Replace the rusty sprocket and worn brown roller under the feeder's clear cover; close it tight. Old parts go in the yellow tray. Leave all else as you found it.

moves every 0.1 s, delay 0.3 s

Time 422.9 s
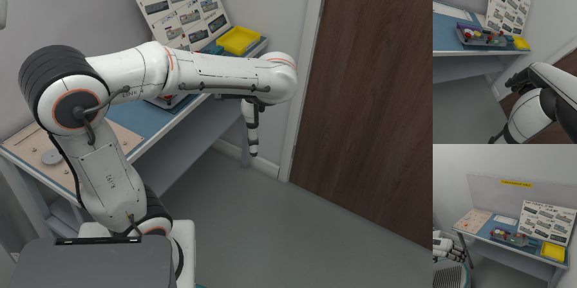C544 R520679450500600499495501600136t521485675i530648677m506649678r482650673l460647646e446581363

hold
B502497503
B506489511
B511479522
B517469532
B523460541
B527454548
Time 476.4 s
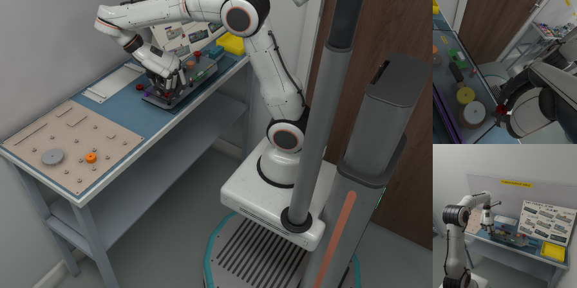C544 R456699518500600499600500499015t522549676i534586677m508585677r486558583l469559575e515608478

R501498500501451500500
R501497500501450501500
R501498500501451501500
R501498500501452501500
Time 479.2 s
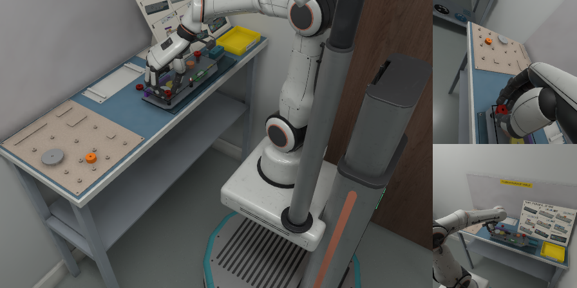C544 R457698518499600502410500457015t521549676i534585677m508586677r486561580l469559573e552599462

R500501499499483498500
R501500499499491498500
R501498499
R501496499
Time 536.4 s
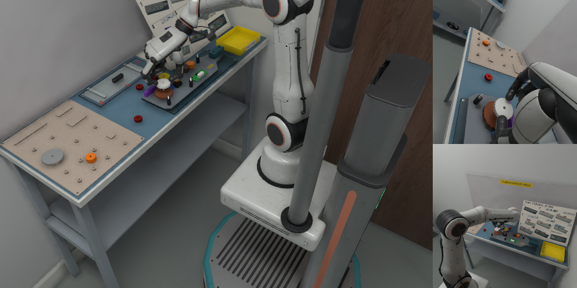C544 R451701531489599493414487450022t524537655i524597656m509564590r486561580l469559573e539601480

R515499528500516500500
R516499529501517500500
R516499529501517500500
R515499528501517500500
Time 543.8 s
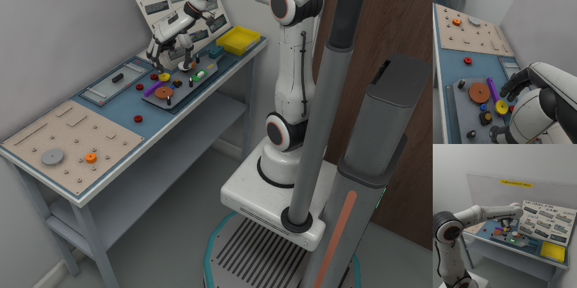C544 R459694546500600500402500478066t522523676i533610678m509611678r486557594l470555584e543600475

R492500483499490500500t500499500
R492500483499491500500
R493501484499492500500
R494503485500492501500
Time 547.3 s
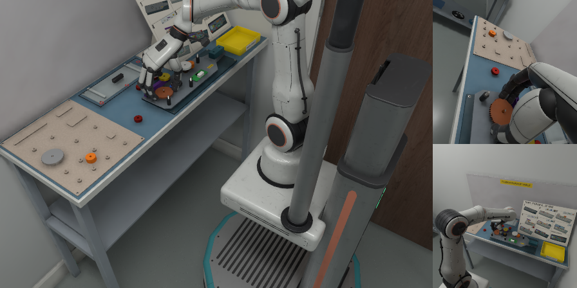C544 R452708530500600499414499449056t521527676i534603678m509605678r486557592l470556583e538601479

R501488500r500501496l500501497
R501483500r500501496l500501497
R503477503500502500500
R505474506500505500500r500501496l500501497
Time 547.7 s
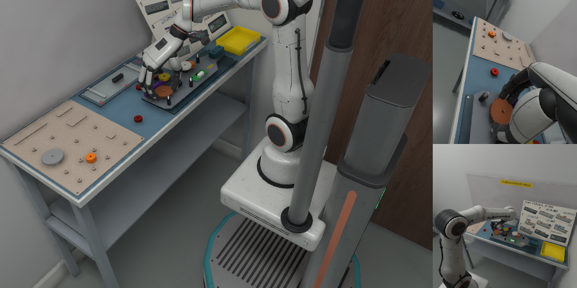C544 R452706530499600499414499450054t522528676i533603678m508604678r486557587l470557578e538601479

R509478512500509500500
R514486517500512500500t501528494r499501497l500501497
R519494524500516500500
R522498529500520500500r499502498
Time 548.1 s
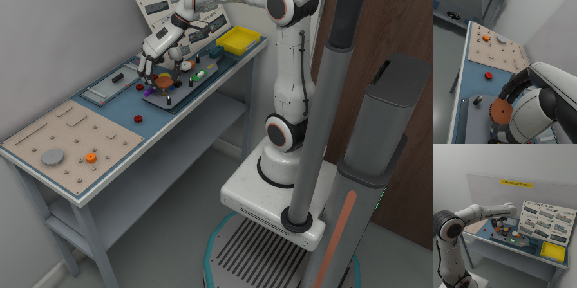C544 R453696532499600499411499454054t522528676i533603678m508604678r486558583l470558575e541600476

R526499535500525500500
R529499538501527500500
R531500541501528499500
R531499542501529499500
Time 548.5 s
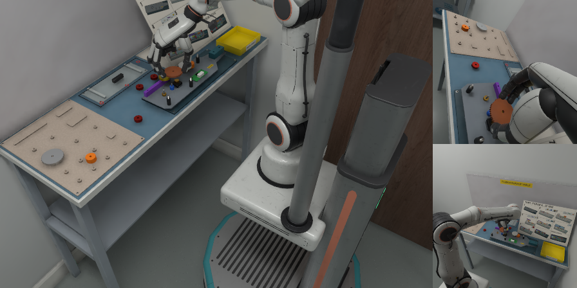C544 R461694543499600499402499480054t521528676i533602678m508604678r486559580l469559573e545600473

R531500541501529499500
R532499542502530499500
R532499543502530499500
R531499542502530499500
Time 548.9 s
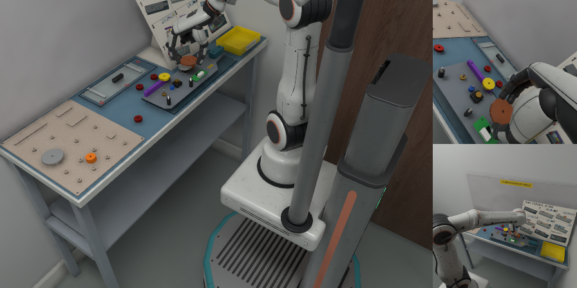C544 R473694561499600498403499522054t521528676i533602678m508604678r486560580l469559573e548599470

R530499542502529499500
R531499542502529499500
R531499543502530499500
R530499542502530499500
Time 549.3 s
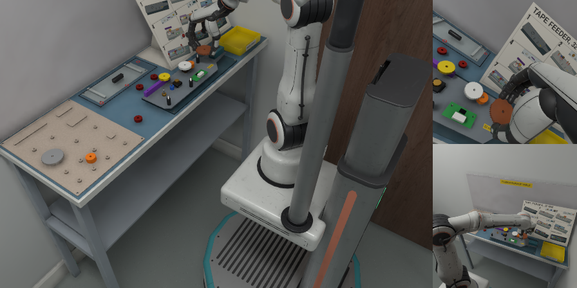C544 R487694580499600499422500563054t521528676i533602678m508604678r486560580l469559573e548599470

R529499541502528498500
R529499541501528498500
R529499540501528499500
R528499539502527498500
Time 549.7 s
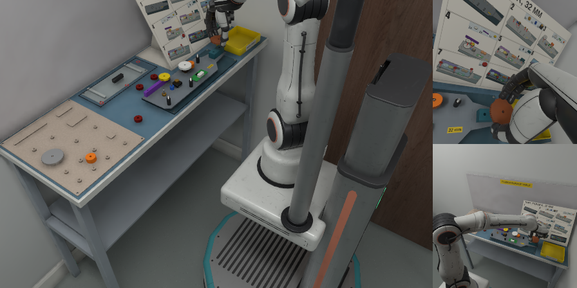C544 R500694599499600499457500590054t521528676i533602678m508604678r486560580l469559573e547600475

R526499535502524498500
R521500530502521498500
R517504524501517498500
R512509518501512498500
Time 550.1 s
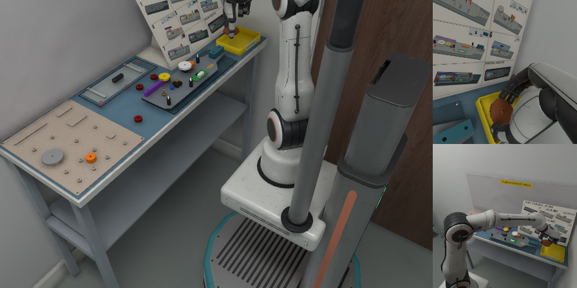C544 R512694616500600499497501600054t521528676i533602678m508604678r486560580l469559573e545602486

R507515510501507499500
R503518504501504499500
R501513501
hold
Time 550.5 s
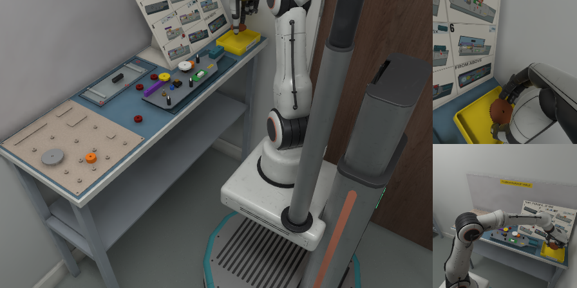C544 R519697626500600500520500598054t521528676i533602678m508604678r486560580l469559573e543605495

R500500499
hold
R500500499
R500507499
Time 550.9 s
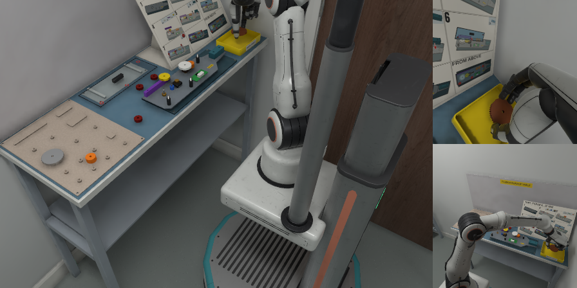C544 R519702627501600500522500598054t521528676i533602678m508604678r486560580l469559573e542606498

R500515499
R500520499t500528494r500501499
R500517499
R500513499
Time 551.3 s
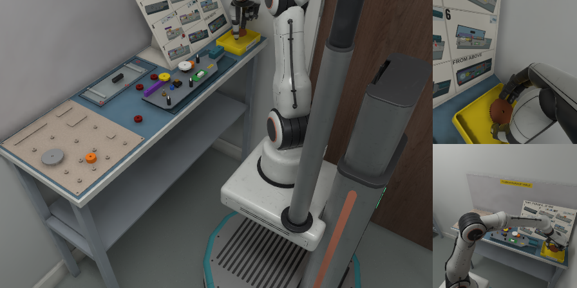C544 R519704627501600500522500598054t521528676i533602678m508604678r486560580l469559573e542607498

R500509499
hold
R501500499
hold
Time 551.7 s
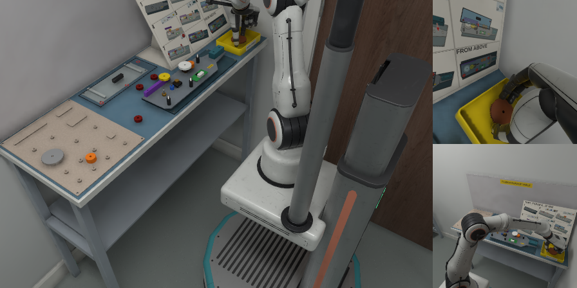C544 R519712627501600500522500598054t520528676i533602678m508604678r486561580l469559572e541608501

hold
Rt502522496i499490498m500488497
Rt501509499i500496499m500495499
Rt500499500i500501500m500501500
Rt500499500i500501500m500501500
Rt500499500i500502500m500502500
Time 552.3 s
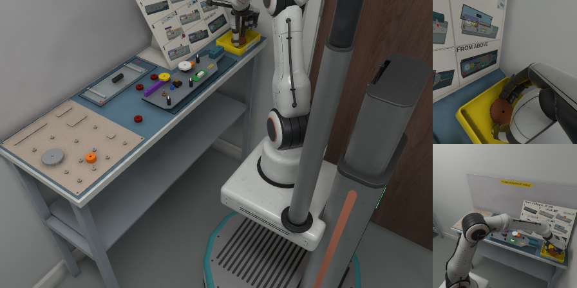C544 R519712627501600500522500598054t520528676i533602678m508604678r486561579l469559572e541608501

Rt500498500i500502500m500502500
Rt500496500i500504500m500504500
Rt500495500
Rm500501500
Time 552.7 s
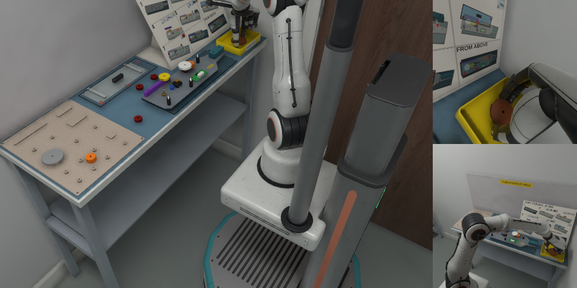C544 R519712627501600500522500598058t520526677i533604678m508607678r486561579l469559572e541608501

Rt500497500
R500498499
R500491499r501500500l499500500
R500482499t500501500r501499502l499499502
